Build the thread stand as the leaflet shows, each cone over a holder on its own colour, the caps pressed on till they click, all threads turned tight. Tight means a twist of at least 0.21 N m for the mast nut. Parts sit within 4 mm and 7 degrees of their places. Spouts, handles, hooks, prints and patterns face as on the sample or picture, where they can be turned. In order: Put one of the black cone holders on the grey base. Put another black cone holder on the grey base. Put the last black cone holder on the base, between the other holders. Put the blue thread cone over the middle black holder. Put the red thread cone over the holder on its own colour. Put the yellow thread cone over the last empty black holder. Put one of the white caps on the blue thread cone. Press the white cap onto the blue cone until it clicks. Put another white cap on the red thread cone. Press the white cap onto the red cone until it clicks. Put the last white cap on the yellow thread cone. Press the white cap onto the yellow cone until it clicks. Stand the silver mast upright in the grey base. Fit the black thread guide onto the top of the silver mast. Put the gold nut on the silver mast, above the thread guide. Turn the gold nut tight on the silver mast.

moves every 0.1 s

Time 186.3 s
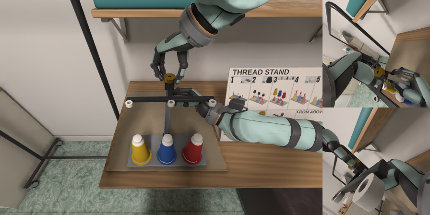C545 R508562319400495494494500600011t513526605i518549605m504550606e619558270 L507545319500600500584500446025t513480604i520443605m505443605e460492272 E500531

L498499499500544500500t501481495i499510497m500508497
L498499499500552499500t501481494i498511497m500509497
L498499499499553499500i498511497e448535531
L499499499499553500500
L499499499500553499500t500482495
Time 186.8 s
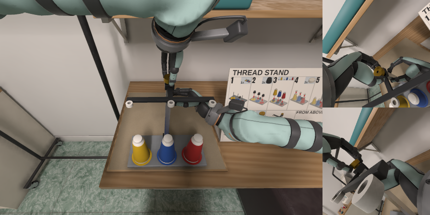C545 R508563320400495494494500600011t513526605i518549605m504550606e619559270 L507546319500600500506500400023t514478604i520443605m505443605e434505285 E500531

L499499499500553499500
L498499499500553500500e474557519
L498499499500553500500
L499499499500554500500
L500499499500554500500
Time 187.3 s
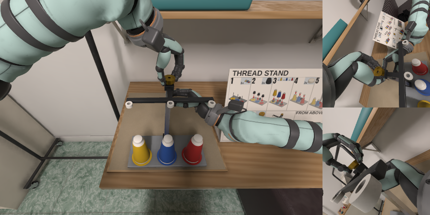C544 R508563320400495494494500600011t513526605i518549605m504550606e619559270 L507546319500600500426500433023t513479604i520443605m505443605e422532295 E500531

L500499499500554500500
L500499499500554500500
L500499499500553500500e532512509
L500499499500552500500
L500498499500549500500e540497504
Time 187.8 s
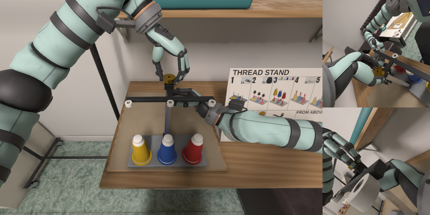C545 R508562319400495494494500600011t513526605i518549605m504550606e619558270 L507546319500600499404500527023t513479604i520443605m505443605e434541299 E500531

L500498498501532500500
L500499498501512500500
hold
hold
hold
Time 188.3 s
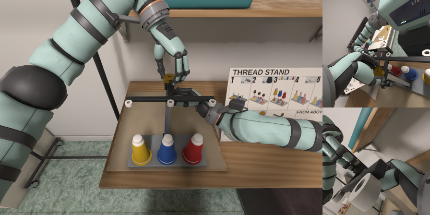C545 R508562319400495494494500600011t513526605i518549605m504550606e619558270 L507545319500600500421500562023t513479604i520443605m505443605e441539299 E500531

hold
L499498499e504504500
L498498499e506505501
hold
hold
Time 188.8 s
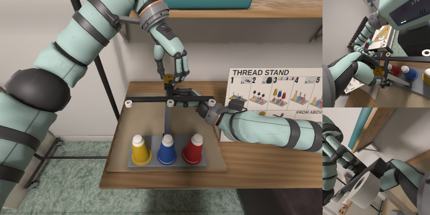C545 R508562319400495494494500600011t513526605i518549605m504550606e619559270 L507546319500600500421500561023t513479604i520443605m505443605e442541299 E500531

Lt501485496i499509498m500507498
L499499499500498500500t500494499i500503499m500503499
L499499499500496500500t500501500i500499500m500499500
L498499499500490500500t500501500
L498499498500473500500t500502500i500499500m500499500
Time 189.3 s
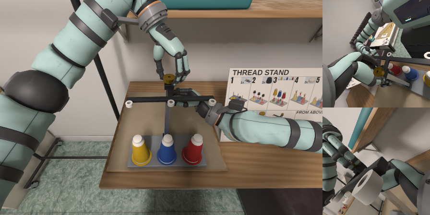C545 R508562319400495494494500600011t513526605i518550606m504551606e619559270 L507546319500600500416500555026t512480604i520441606m505441605e441542299 E500531

L498498498500456500500t500502500i500498500m500498500
L498498499500448500500t500505500i500495500m500496500e470507497
L498498499501446499500t500504500m500496500
L499498498501447499500
L500498498500447499500m500499500e484476493
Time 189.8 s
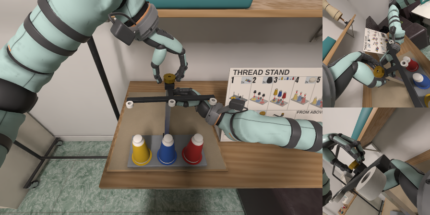C545 R508562319400495494494500600011t513526604i518550606m504551606e619558270 L506545319499600500406499466035t512485604i520437606m505437605e425541297 E500531

L500499498500447499500
L500499498500447500500
L500498498500447500500e512451489
L500498499500447499500
L500498498500447499500
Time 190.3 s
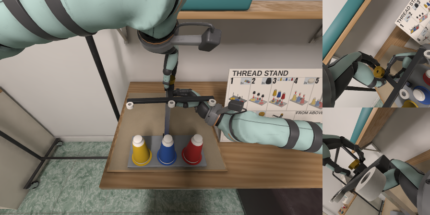C544 R508563320400495494494500600011t513526604i518550606m504551606e619559270 L507546319500600500478500402036t512485604i520436606m505436605e428517291 E500531

L500498498500446500500e541453480
L500498499500446500500
L500498499500446500500
L500498499500447501500
L499498499501450500500e556482471
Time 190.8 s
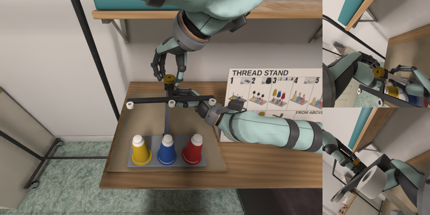C544 R508563320400494494494500600011t513526604i518550606m504551606e619559270 L507546319500600499578499438036t512485604i520436606m505436605e454495277 E500531

L499497499502469500500
L499497499501490500500
hold
hold
hold
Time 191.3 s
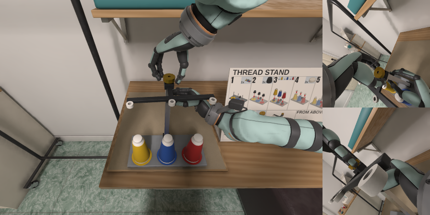C545 R508562319400495494494500600011t513526604i518550606m504551606e619558270 L507545319500600500588500453036t512485604i520436606m505436605e463492271 E500531

hold
L500500498
L499500498
hold
hold
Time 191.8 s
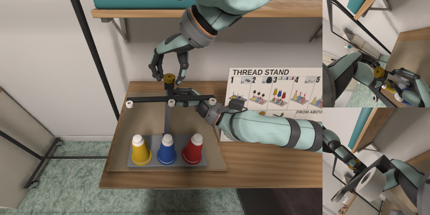C545 R508562319400495494494500600011t513526604i518550606m504551606e619558270 L507546319500600500588500452036t512485604i520436606m505436605e463492271 E500531

hold
Lt500497500i500504500m500503500
Lt500495500i500506500m500505500
L499499499500501500500i500506500m500505500
Lt500496500i500506500m500505500
L498498498500504500500t500496500m500505500
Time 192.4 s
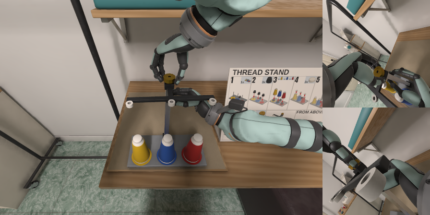C545 R508562319400495494494500600011t513526604i518550606m504551606e619558270 L507546319500600500588500452026t512481604i521442606m505442606e462492271 E500531

L499498498500510500500t501495499i499504499m500503499
L499499499500526500500t501488497i498506498m500505498
L498499499500542500500t501482495i498509497m500507497
L497499499500550499500t501482495i499510497m500507497e447523528
L498499499499552499500t501482495
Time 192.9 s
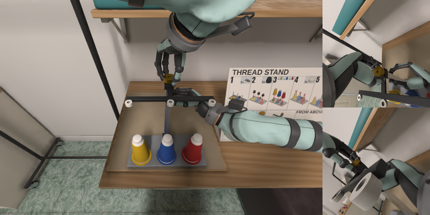C545 R508562320400495494494500600011t513526605i518550606m504551606e619558270 L507546319500600500547500412023t513479604i520443605m505444605e445496279 E500531

L499498499499552499500
L500498499500552499500t499483495i498511497e457549526
L500498499500552499500t496484495i497513496
L500498498500553499500
L500499498500553500500t501483495i497518495m501504499
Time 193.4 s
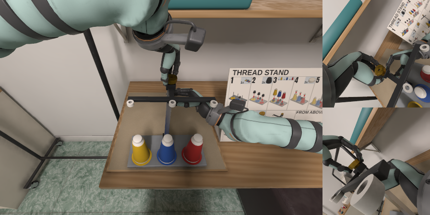C545 R509562319400495494494500600011t514526605i518549605m504550605e619559270 L506546319500600500452500412019t510476604i521441606m505447604e423521291 E500531

Ri499490497 L500499499500552500500
L501498498499552500500e504541512
L501499498499553500500t504484495i498514496
L501499498499553500500t504486496i498512497m500503499
L501499497499552500500t504488497m500502499
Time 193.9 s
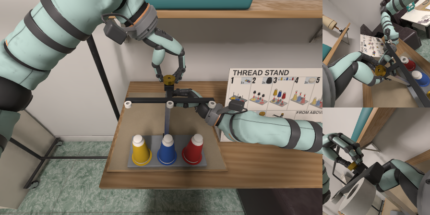C545 R508563319400495494494500600011t513525605i518548606m504550605e619559270 L506546320500600501400500491019t510476604i521442606m505448604e426540297 E500531

L501499497499552500500t504490498i498511498m500501500
L501498497499549500500t504491498m501500500
L501498497499532500500t503492498i498511497
Lt502494498i498510497m501499500
Lt502495499i499509498
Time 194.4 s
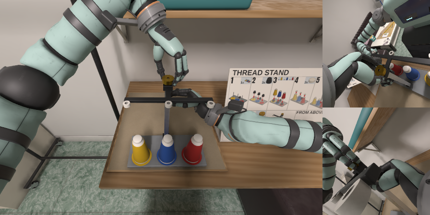C545 R508563319400495494494500600011t513525605i518548606m504550605e619559270 L507546320501600500416501554021t512477604i520441606m505446605e437539299 E500531

Rt502520493i499491496 Lt502493499i499510498m500501500
L499499499500500500500t503489497i499513496m500503499
Lt503487497m500504499
Li498513496
L499498497
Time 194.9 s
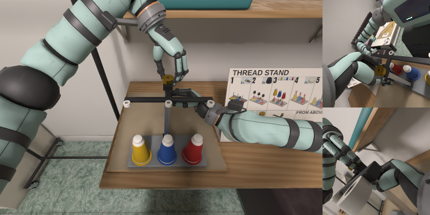C545 R508563319400495494494500600011t513526605i518549606m504550606e619559270 L507546320502600501416501554021t512477604i520442606m505446605e438539299 E500531

Lt503489497i498511497m500502499
Lt501496499i500505499m500501500
L500499496499499502500t500501500i501500500m500499500
L500499496499497502500t500501500i501499500m500499500
L500499497499493501500t501501500i500498500m500498500
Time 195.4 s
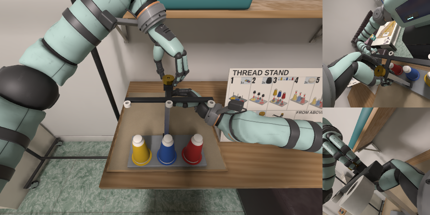C545 R508563319400495494494500600011t513526605i518549605m504550606e619559270 L507546319501600500414500551025t511479604i521440606m505444605e437539299 E500531

L500499497499477501500t501502500i500498500m500498500
L499499497500458501500t501504500i500496500m500496500
L498499497500449500500t501506500m500493499
L499499497499447500500t501504500i499498499m500494499
L500499498499447500500t501502500i499500499e480481491
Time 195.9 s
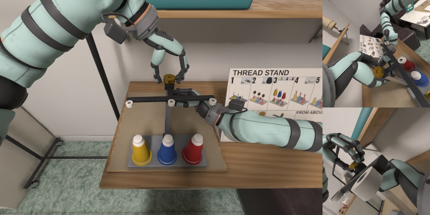C545 R508563319400495494494500600011t513527604i518550606m504551606e619559270 L507546319499600500404499472036t512485604i520436605m505436605e424537296 E500531

L501498498500447500500m500500501
L501498498500447500500
L500498498500447499500m500501500
L500499499500447499500
L500498499500449500500e529458487
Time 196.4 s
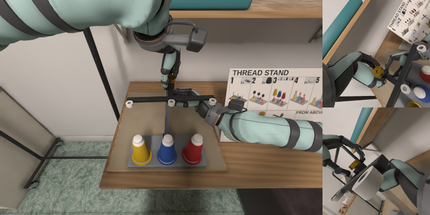C545 R508563320400495494494500600011t513527604i518550606m504551606e619559270 L507546319500600499472499404036t512485604i520437605m505437605e425516289 E500531

L499497499501465500500
L499498499501486500500
Rt501517494i499488496m500495498
hold
hold
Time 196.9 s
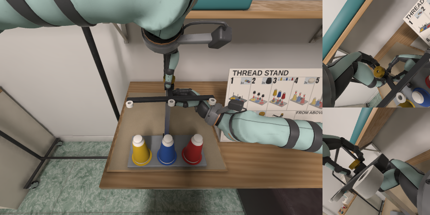C544 R508563320400495494494500600011t513527604i517550606m504551606e619559270 L507546319500600500493500400036t513485604i520437605m505437605e430508286 E500531

hold
L501498498
hold
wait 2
L499498499t500496500i500504500m500504500
L500498499t500490500i500509500m500510500
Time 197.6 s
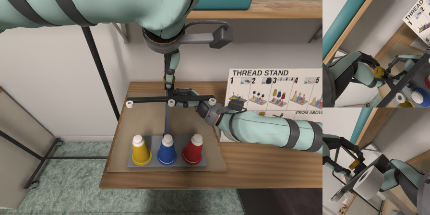C544 R508563320400495494494500600011t513527604i517550606m504551606e619559270 L507546319500600500493500400034t513484604i520437605m505437605e431508287 E500531

L500498499500501500500i500509500
Lt501492498i500503499m500503499
L499499499500504500500t502480493i499507497m500507496
L499499499500509500500t504469486i498513495m499513493
L499498499500522500500t504469486i498515495m499515493
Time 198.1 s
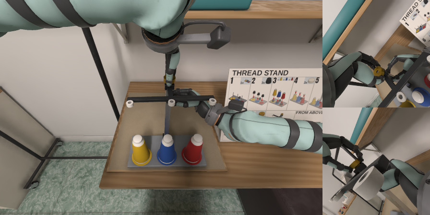C544 R508563320400495494494500600011t513527604i517550606m504551606e619559270 L507546319500600500486500401022t513477604i520442605m505442604e429510287 E500531

L499498499500536499500t503469486i498517495m500516493
L498498499500542499500
L498498499500543500500
L500498499500543500500m499516494e495540512
L500498499500543500500
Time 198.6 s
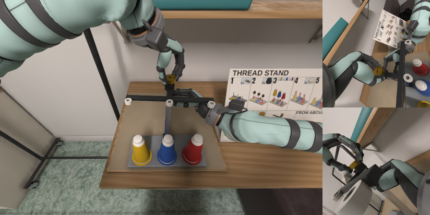C544 R508563320400495494494500600011t513527604i517550606m504551605e619559270 L507546319500600500422500437022t515477604i520443605m505443604e421529293 E500531

L500498498500543500500
L500498497500544500500t499468486
L500498497500544500500
L500498497500539500500
L500498497500514500500t495469485
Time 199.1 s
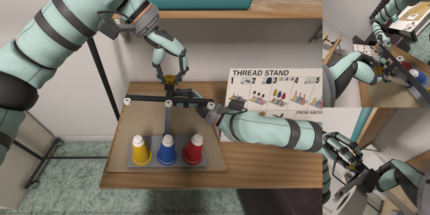C545 R508563319400495494494500600011t513526605i517549606m504550605e619559270 L507546319500600500401500510020t520476604i520443605m503445604e428539297 E500531

L500498497500489500500
L500498497500487500500t493469486
hold
hold
Lt497476490i498512496m501511495
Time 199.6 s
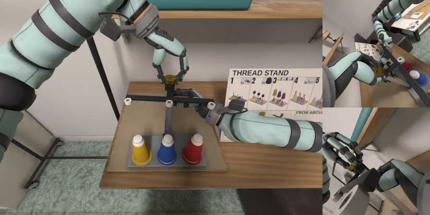C545 R508563320400495494494500600011t513526605i517549606m504550605e619559270 L507546319501600500400501499020t517476604i521443605m503444605e426539297 E500531

L500498498500499501500t498491498i499504499m501504499
L499498499t500501500i500499500m500499500
L499499500500499500500t500501500i500499500m500499500
L499499500500499500500t500501500i500498500m500498500
L499499500500499500500t499501500i500497500m500498500
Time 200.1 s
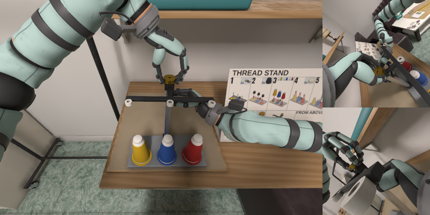C544 R508563320400495494494500600011t513526605i517549606m504550605e619559270 L507546319500600500400500497026t518480605i521441605m503442605e426538297 E500531

Lt498506499i500494500m500494500
Lt496507499m501495500
Lt495505500i499498500m502497500
Lt497502500m502499500
Lt498499500
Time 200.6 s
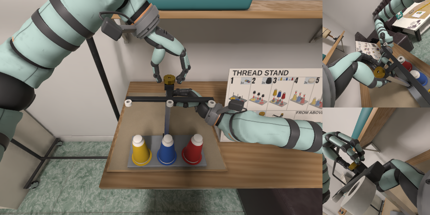C545 R508563320400495494494500600011t513526605i517549606m504550605e619559270 L507546319500600500400500497037t514486604i520436605m504437605e426538297 E500531

Lt499499500
L499498499
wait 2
Rm499497499 Lt500498500i500502500m500502500
Lt500492500i500508500m500508500
L499499498500501500500t500489500i500511500m500511500
Lt500497500i500502500m500501500
L499498499500504500500t501487497i499505499m500504498
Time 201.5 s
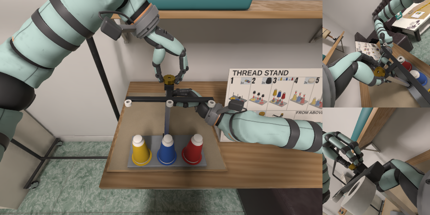C544 R508563320400495494494500600011t513526605i517549606m503550606e619559270 L507546319500600499400500498025t512481605i520442606m505443606e426538297 E500531

L499499499500509500500t503474491i498511496m500510495
L499499498500519500500t504467486i498516494m499515493
L499498498501530500500t503469486
L499498498500535500500t503468485i498519493m499517493
L499498498500531500500t500468486m500516494
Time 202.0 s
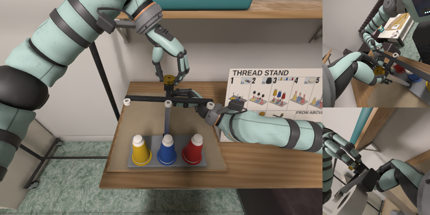C545 R508563319400495494494500600011t513526605i517549606m503550605e619559270 L507546319500600500408500538021t518477604i520442605m503445604e433539298 E500531

L499498498500509500500m501514494
L499498497500488500500
L499498497500486500500t495469486
hold
Lt495469486
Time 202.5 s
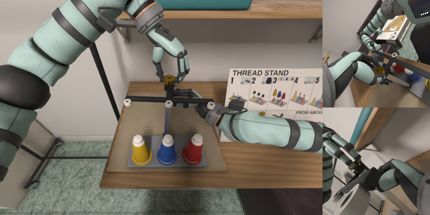C544 R508563319400495494494500600011t513526605i517549606m503550605e619559270 L507546319500600500407500536021t517477604i521442605m503445604e433539298 E500531

hold
Lt498476491i498515496m501511496
Rt500518494i500490496 Lt499491498i499505499m501504499
Lt501500500i500499500m500499500
L499499500500499500500t500501500i500499500
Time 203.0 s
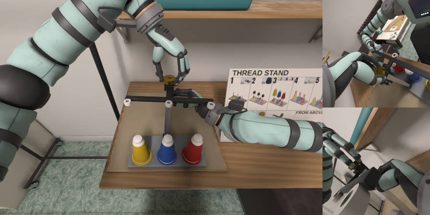C544 R508563319400495494494500600011t513526605i518549606m503550605e619559270 L507546319500600500407500536023t517478605i521441605m503444605e433539298 E500531

L499499501500498500500t500501500i500498500m500498500
Lt499501500i500498500m500498500
L499499499500499500500t499506500i500494500m500494500
Lt497507500m501494500
Lt496505500i499497500m502496500
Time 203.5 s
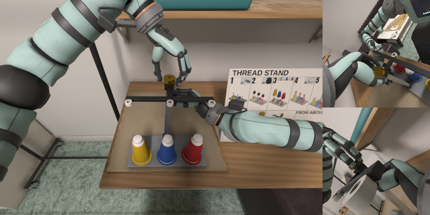C545 R508563320400495494494500600011t513526605i518550606m503551606e619559270 L507546320500600499406500534036t516485605i521435605m504437605e433539298 E500531

Li499501500
Lt498500500
Rt500513496i500492497m501497499 L499497499
Rt500505499i500497499m500499500 L499488499
Rt500499500i500501500m500501500 L497480497501498500500
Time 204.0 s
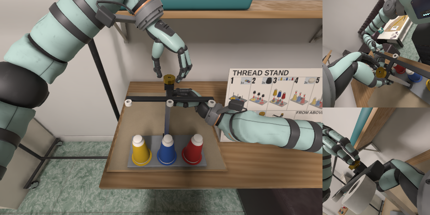C545 R508563320400495494494500600012t513526605i518550606m503551606e619559270 L507544320500600499406500534037t513485605i520436605m505437605e433537298 E500531

Rt500499500 L489480489501490500500e488493497
Rt500498500i500502500m500502500 L481484481500482500500
Rt500498500i500502500m500503500 L474489478500477500500
R500498499t500495500i500507500m500506500 L472493476500474500500
R508499499t500490500i500511500m500510500 L473495475500473499500t499500500
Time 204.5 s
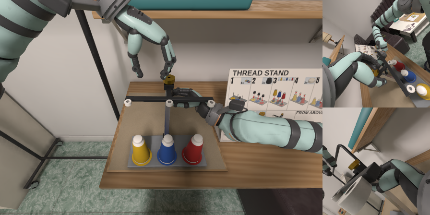C545 R509563320400495494494500600022t513521605i518556606m503556606e620559270 L496537310500600501400500495036t513485605i520437605m505437605e417533293 E500531

R518499500t500490499i500512499m500511499 L474496476499474499500
R528500501 L479496480499478500500
R536500502t500497500 L485496485499484501500
R542501502 L492497492499492500500
R544502502 L498499498500498500500
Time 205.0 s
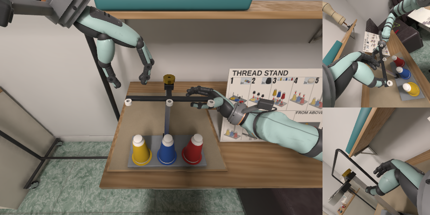C544 R527564321400495494494500600041t513513605i518566605m503566605e627567256 L487536302501600500406501465036t513485605i520437605m505437605e402528284 E500531

R537502503
R526500502m501500500
R512498500
hold
hold
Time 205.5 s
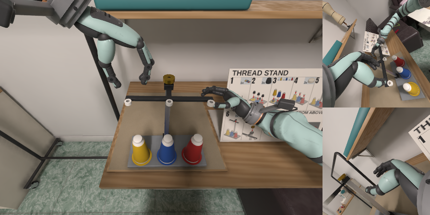C544 R537564322400495494494500600041t513513605i518566605m504566605e628579246 L487536302500600500406500465036t513485605i520437605m505437605e402528284 E500531

hold
hold
hold
L499498498
hold
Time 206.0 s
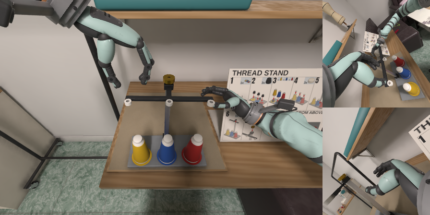C544 R537564322400495494494500600041t513513605i518566605m504566605e628579246 L487536302500600500406500465036t513485605i520437605m505437605e402528284 E500531

hold
hold
hold
hold
hold
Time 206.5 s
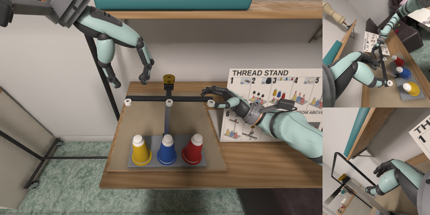C544 R537564322400495494494500600041t513513605i518566605m504566605e628579246 L487536302500600500406500465036t513485605i520437605m505437605e402528284 E500531

done
